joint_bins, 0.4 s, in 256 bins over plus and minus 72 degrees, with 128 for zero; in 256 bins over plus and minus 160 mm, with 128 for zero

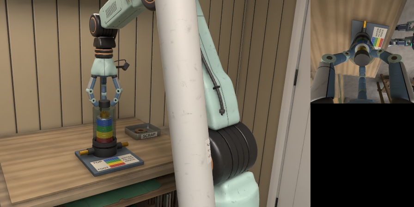R joints 21 11 90 4 70 -157, 441 -166 1034, 0 0 -100, -71 71 0, 45, tips 0 -30 147, 27 15 146, -27 16 146. Torso joints 190. Base. Camera -232 549 1275, 53 -81 -24, -83 -55 4

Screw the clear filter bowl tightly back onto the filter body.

128 128 128 128 128 114 82 128 128 128 128 128 128 128 128 128 128 128 128 128
